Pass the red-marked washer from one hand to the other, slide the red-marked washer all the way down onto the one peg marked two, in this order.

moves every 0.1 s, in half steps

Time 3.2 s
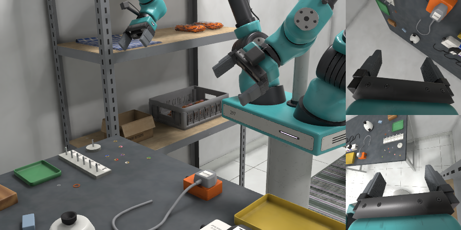C519 R463560613462560430422520559094 L532566481418553479549547427094

R500500500500500500476 L500500500500500500460
R494498489498502500500 L495506505496506499460
R484496469496506499500 L486516514492514501460
R471494447492512497500 L474526525484522502460
R460490428489518494500 L465536533477532503460
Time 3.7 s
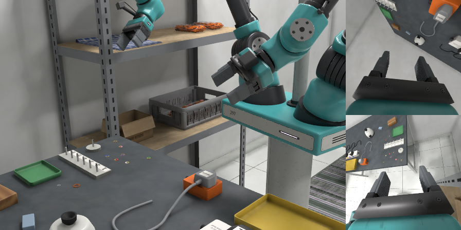C519 R459559605458558430426524563070 L528570485416551485539540417058

R452494412487524492500 L462542543473538504466
R449496406487528490500 L461544547469540508500
R447502406486532486500 L463544549466540509500
R447506404486536484500 L465546549464538511500
R451514406488540482500 L469542550464536515500
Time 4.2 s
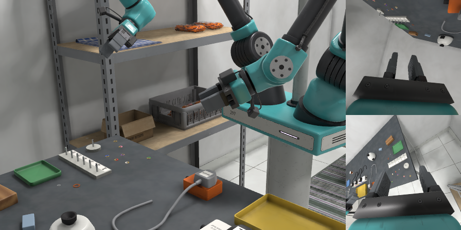C519 R445560579445556438451540578070 L518582498410543503503513401028

R455522407489542478500 L471542550463534517500
R462532414492542475500 L475540549461530519500
R467540419492542473500 L477540547459528520500
R477546424494542473500 L479538546458524522500
R486552429496542471500 L480538544458522524500
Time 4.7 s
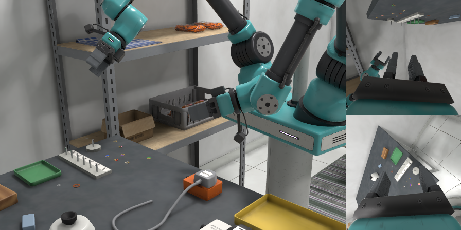C519 R437570557439566457496552585070 L511592511405529513479473406028

R494558432498542469500 L484538544456518524500
R501562437501540468500 L486536542454514524500
R510564441501538468500 L488536539452512523500
R516568444501536466500 L491538537452510523500
R524570445503536466500 L493536533452504521500
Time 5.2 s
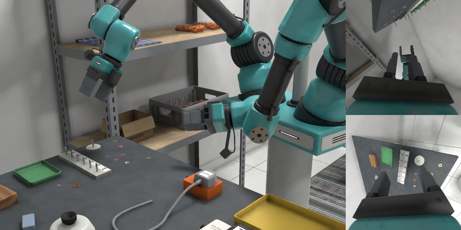C519 R439588541451584478542545579070 L507602521402514515479432430028

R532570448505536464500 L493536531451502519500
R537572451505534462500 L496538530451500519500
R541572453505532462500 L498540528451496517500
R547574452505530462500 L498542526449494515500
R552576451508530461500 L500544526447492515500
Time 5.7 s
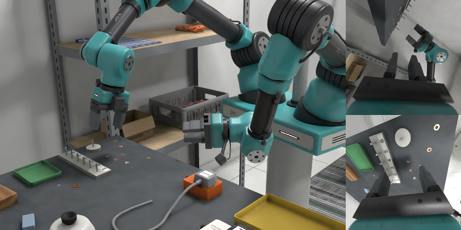C519 R450608527480598495577519561070 L506613529400504508494405470028

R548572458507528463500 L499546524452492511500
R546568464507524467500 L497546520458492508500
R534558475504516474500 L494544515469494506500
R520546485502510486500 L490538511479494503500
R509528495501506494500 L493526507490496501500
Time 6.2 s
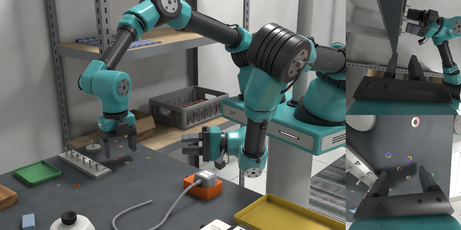C519 R459623520502600502588497548070 L505624533400500501500400499028

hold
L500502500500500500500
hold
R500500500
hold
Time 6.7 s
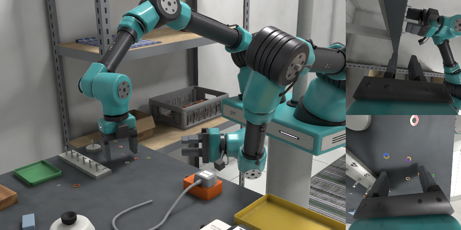C519 R460624520503600502588497547070 L505625533400500501500400500028

hold
R502500500500498500500
R515500506500490500500
R532500515500480500500
R546500521500472500500
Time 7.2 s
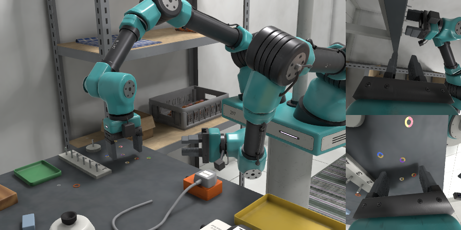C519 R464624522503600502583497556070 L505625533400500501500400500028

R549500521500468500500
R542500518500474500500
R530500514500482500500
R515500506500490500500
hold
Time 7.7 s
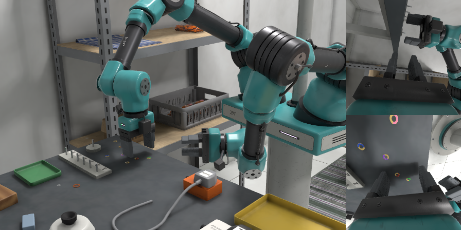C519 R472624525502600502571497570070 L505625533400500501500400500028

R502502500
hold
L498502500
R502506502 L494502497
R503510505 L491502495
R503514505 L485502494
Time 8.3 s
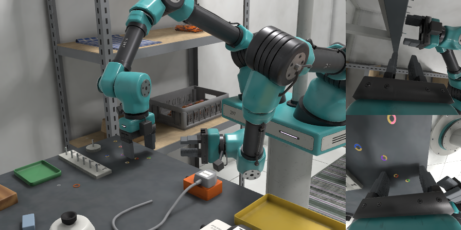C519 R473625526502600502571497570070 L504625533400500501500400500028

R502516502 L483502493
R500514500 L483502492
R500506502 L483502492
R505504507 L483504493
R512504512 L486504496
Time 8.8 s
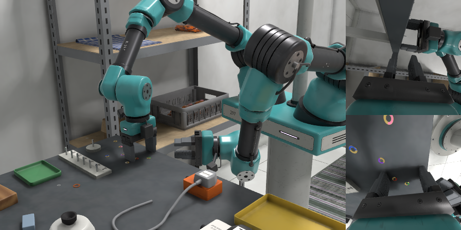C519 R474627526502600502571497570071 L499626531400500501500400500028

R521502521 L490502497
R528502528 L492500497
R532502531
R532502531
R532502531
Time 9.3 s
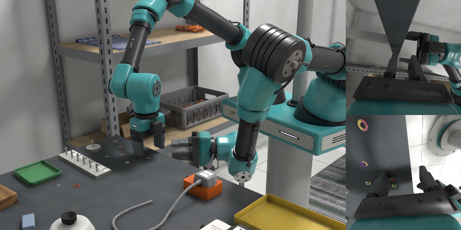C519 R480627533501600502571498570070 L497626530400500501500400500028

R532502531
R529502526
R523502522
R516502516
R510502512
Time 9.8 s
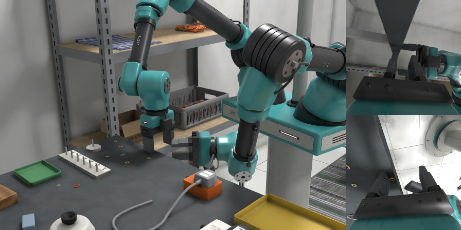C519 R487627540501600502571498570070 L497626530400500501500400500028

R505502505
hold
R502502500
hold
hold
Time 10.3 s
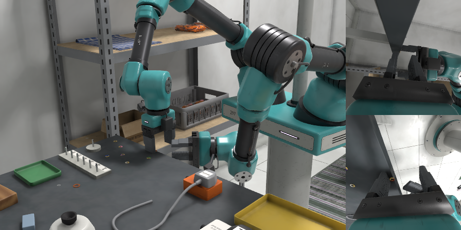C519 R487627540502600502571498570070 L497626530400500501500400500028

hold
hold
R502502500 L498500502498500500496
R504502503 L495500503498500500493
L493502505500500500500
R500500500 L491502507500500500497
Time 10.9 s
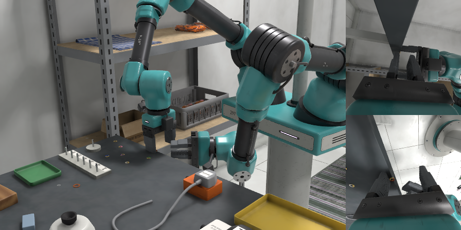C519 R488627540502600502571498570070 L496626531400500501500400500021

R488488488 L486502510
R477470475500498498460 L479502517500500500497
R477452464500484498460 L470504526
R483444463500466498460 L463506533500500500497
R490458470496438497500 L465510531
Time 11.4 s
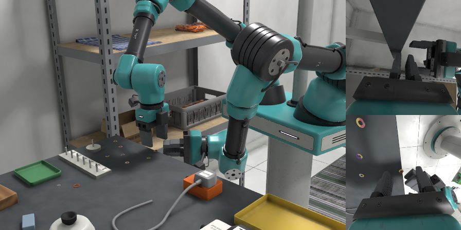C519 R483619535502600503561496579049 L490627536400500501500400500012

R498478488496412497500 L469506520
R500498500496400497500 L481502503
R500500500496398497500 L492500497
R498502500498430500500 L497500495
R500500500500474500500 L498500498500500500497
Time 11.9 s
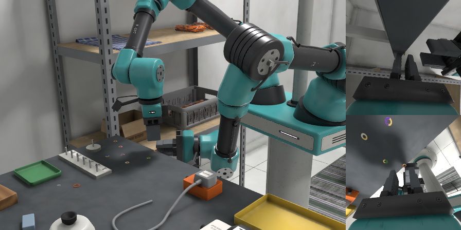C519 R483617533502600503485498599027 L485628538400500501500400500012

R500500500500496500500
hold
hold
hold
R498494498498486502500
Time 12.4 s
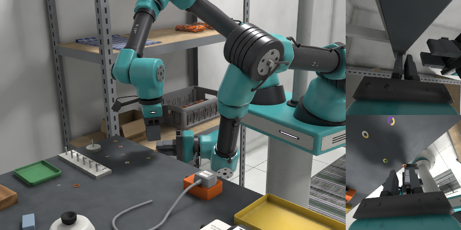C519 R483617533502600503482498598027 L485628538400500501500400500009

R499488494495474503500 L500498500500500500497
R499490496497480504500
hold
L500500498500500502497
R500500500500498500500 L500498500
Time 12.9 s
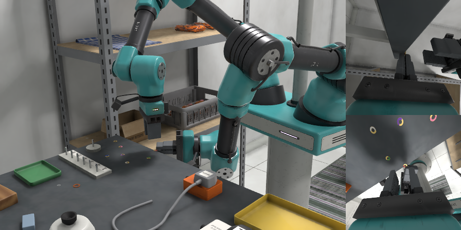C519 R483615532500600501470499596027 L486628538400500501500400500001

R497498495497486504500 L500492500
R493496493495472505500 L500484502
R491494491495466505500 L498472498
R489496490497466506500 L495462495
R489496490495466507500 L493464493
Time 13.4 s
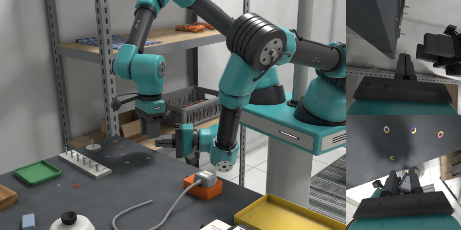C519 R481614530496600497446500584027 L485621537400500501500400500000

R487496490495466507500 L491468491
R489496492495470505500 L491476493
R493498493497476504500 L495484495
R496498497497486504500 L498492498
hold
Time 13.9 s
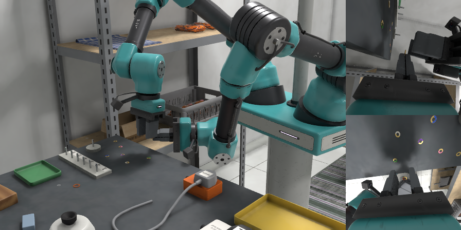C519 R479613529492599492429500571027 L483617536400500501500400500000

hold
hold
R502506500500502500496
R504512503
R504514503500500500496
R502512502500500500496
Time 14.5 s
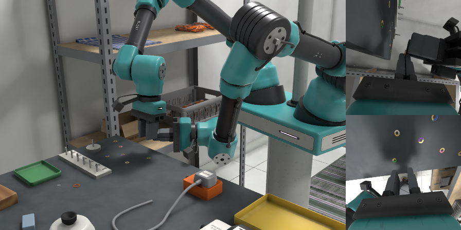C519 R479615529492599492430500571021 L483617536400500501500400500000

R502508502500500500496
R502504502
hold
hold
R500500500502500498496
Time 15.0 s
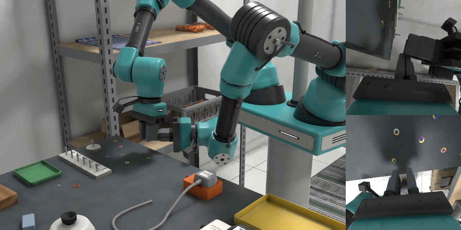C519 R479616529492599492430500571017 L483617536400500501500400500000

hold
R500500500500500500496
hold
R500500500500500500497
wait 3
L498500500500500500512
hold
L500500500
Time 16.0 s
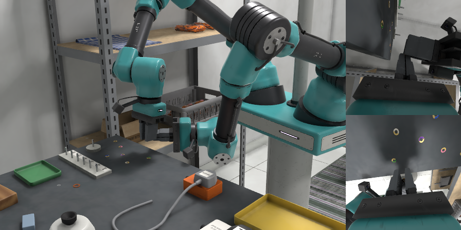C519 R479616529493600493430500572011 L483617536400500501500400500000

hold
hold
hold
hold
hold
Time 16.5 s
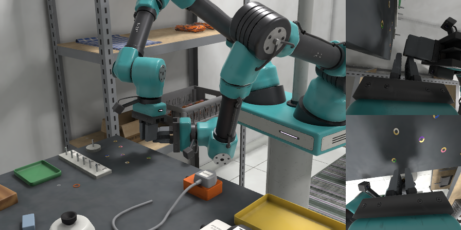C519 R479616529493600493430500571011 L483617536400500501500400500013

R493498493 L510500501
R480496483 L529498508
R460494470 L548496501
R439494459 L563494481
R424498451 L565492469
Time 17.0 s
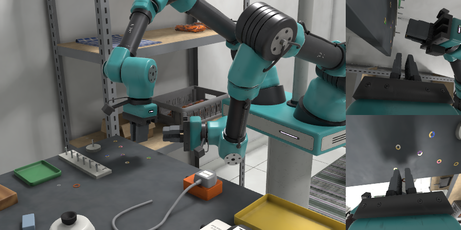C519 R471615523493600493430500571011 L493616535400500501500400500013

R419498448 L559492468
R418502450 L546494474500500500500
R417504448 L535496481
R422506452 L522498489
R433508458
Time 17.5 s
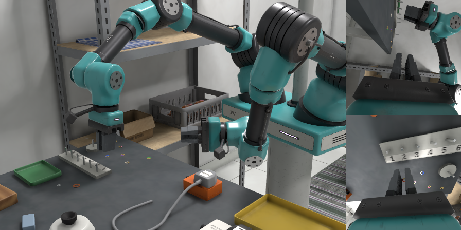C519 R449615509494600493430500571011 L505614529400500501500400500013

R446508466
R461508474
R478506483
hold
R498500498
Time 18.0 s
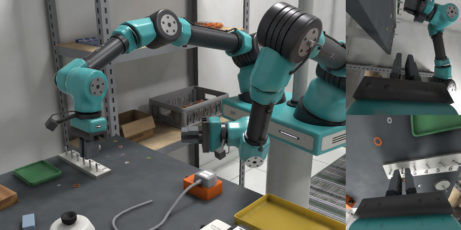C519 R441617503494600493430500571011 L505614529400500501500400500013

hold
R500500500500500502500
R500500500
hold
R497502495
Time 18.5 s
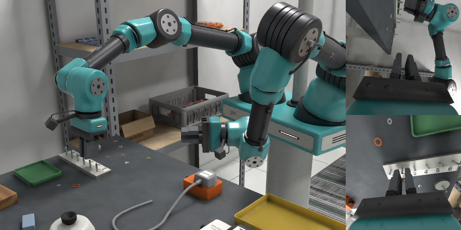C519 R440617503493599493430500572011 L505614529400500501500400500013

R492504487
R490506484
R494506489
R495504493
R497504495
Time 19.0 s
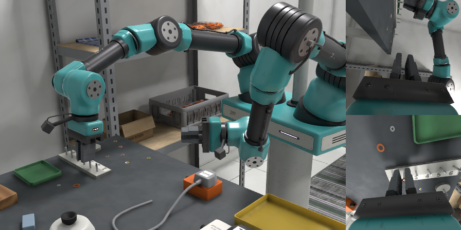C519 R438618500493599493430500571011 L505614529400500501500400500013

R500506498
R500506500
R500510500
R500516500
R500518500
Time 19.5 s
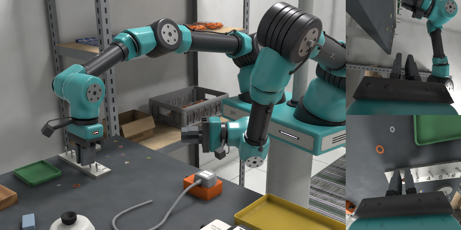C519 R438621500493599493430500571011 L505614529400500501500400500013

R500520500
R500518500
R500514500
R500508500
hold
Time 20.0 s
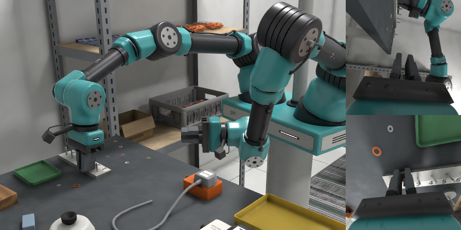C519 R438624500493599493430500571011 L505614529400500501500400500013

hold
R500500500500500500509
hold
hold
hold
R500498500
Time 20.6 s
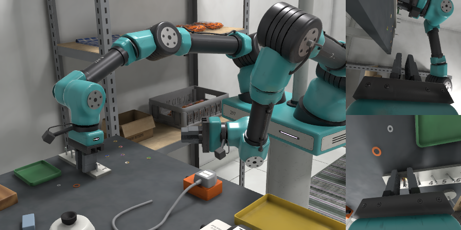C519 R438625500493599493430500571020 L505614529400500501500400500013

R500486500
R504470503
R511450510
R518434519
R530434531
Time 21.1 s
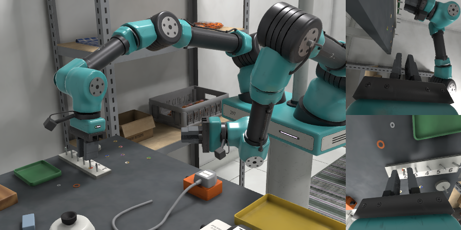C519 R441615502492599493430500572020 L505614529400500501500400500013

R537444538
R533454535
R527464526
R516478514
hold
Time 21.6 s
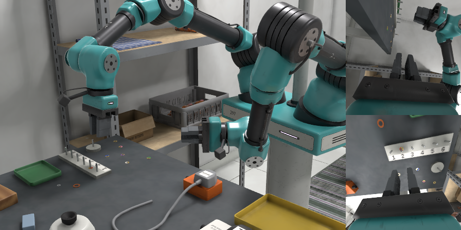C519 R448603510492599493430500572020 L505614529400500501500400500013

hold
hold
hold
hold
hold
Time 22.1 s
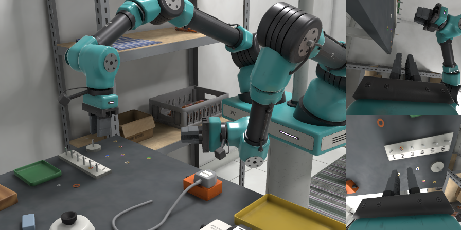C519 R448603510492599493430500572020 L505614529400500501500400500013

hold
hold
hold
hold
hold
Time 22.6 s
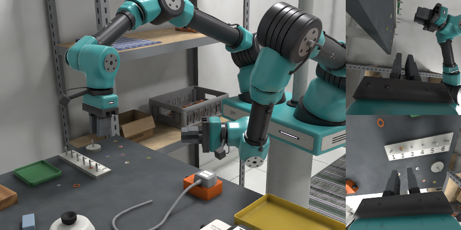C519 R448603510492599493430500571020 L505614529400500501500400500013

done
